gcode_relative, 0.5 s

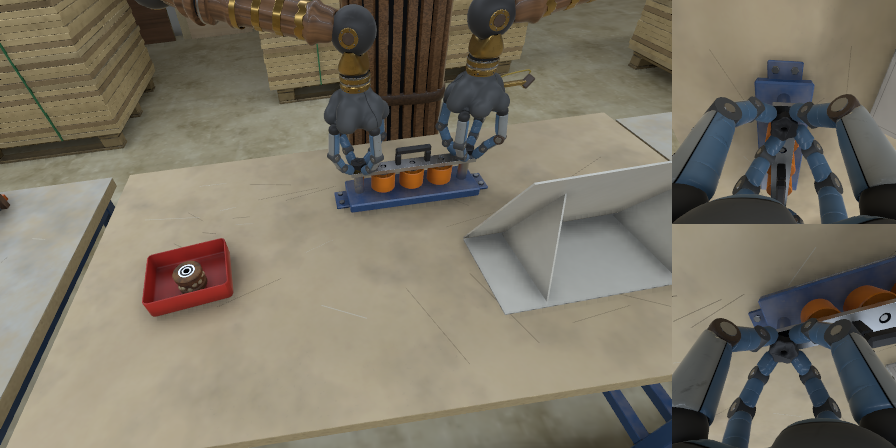R 566 -144 105, 0 0 -100, 81 59 0, 28, tips 0 -24 177, 24 -2 178, 1 24 177, -24 0 178. L 533 104 104, 0 0 -100, 57 83 0, 25, tips 0 23 177, 23 -3 177, -11 -22 176, -24 5 177. Base. Camera 1288 -148 612, -72 -6 -69, -1 100 -8

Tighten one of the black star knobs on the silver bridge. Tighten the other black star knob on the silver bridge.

T1 G91 G1 X-0.7 Y0.0 Z0.1 A0.1 B0.1 C-29.2 S12.3
T1 M100 (thumb) 0.0 5.7 -3.9
T1 M100 (index) -8.8 0.8 -6.9
T1 M100 (middle) -0.4 -8.0 -6.9
T1 M100 (ring) 7.8 -1.0 -6.9
T2 G91 G1 X0.1 Y0.3 Z0.5 A0.3 B0.2 C-28.7 S9.5
T2 M100 (index) -0.4 4.8 -0.2
T2 M100 (middle) 3.1 -0.1 0.3
T2 M100 (ring) -0.4 -4.9 0.7
